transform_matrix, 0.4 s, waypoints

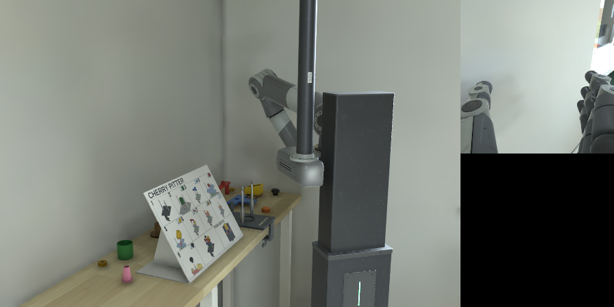R 446 -311 191, 30 -95 -7, -94 -28 -18, 152, tips 0 -92 176, 30 90 178, 0 90 178, -30 90 178. Base. Camera -1414 734 654, 95 -24 -19, -24 -97 0
matrix: -0.148 -0.943 0.298 0.446 -0.118 -0.282 -0.952 -0.311 0.982 -0.176 -0.070 0.191; gripper: 0.152; thumb: 0.000 -0.092 0.176; index: 0.030 0.090 0.178; middle: 0.000 0.090 0.178; ring: -0.030 0.090 0.178
base: 0.000 0.000 0.000

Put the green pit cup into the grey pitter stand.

matrix: -0.149 -0.943 0.298 0.445 -0.118 -0.282 -0.952 -0.311 0.982 -0.177 -0.069 0.192
base: 0.000 0.000 0.168
